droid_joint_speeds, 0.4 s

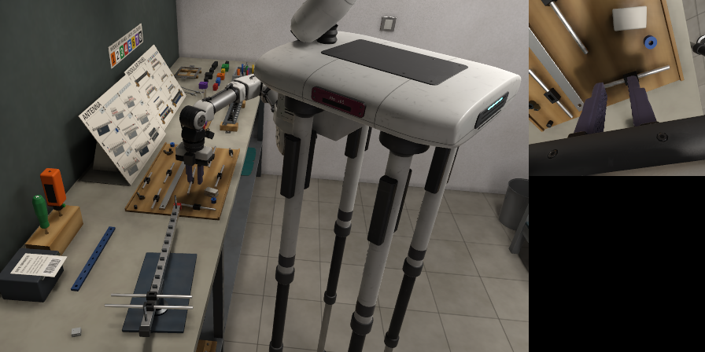R joints 39 96 -89 138 95 -86 -16, 517 166 105, 0 1 -100, -91 -43 -1, 26. Torso joints 678. Base. Camera -475 970 917, 55 -64 -53, -74 -67 4

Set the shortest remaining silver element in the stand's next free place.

[0.33, -0.08, -0.17, -0.38, -0.15, 0.04, -1.29, 0.76, -0.003, 0.000, 0.000, 0.000]
